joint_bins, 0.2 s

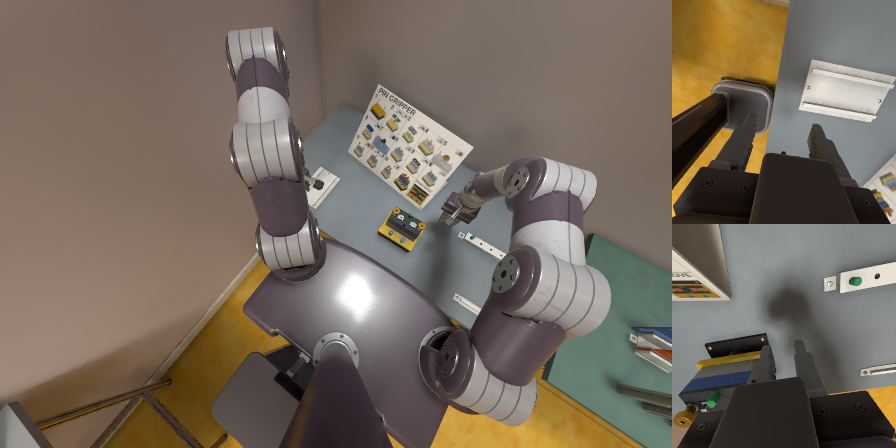R joints -13 49 32 71 1 28 12, 490 -92 132, -1 0 -100, 0 -100 0, 27. L joints 44 35 32 114 -5 -2 50, 265 386 149, 1 0 -100, 100 0 1, 66. Torso joints 912. Base. Camera -9 35 913, 31 22 -92, 57 -82 0

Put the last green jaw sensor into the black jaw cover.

151 151 121 108 128 133 105 74 128 128 128 128 128 128 128 178 128 128 128 128
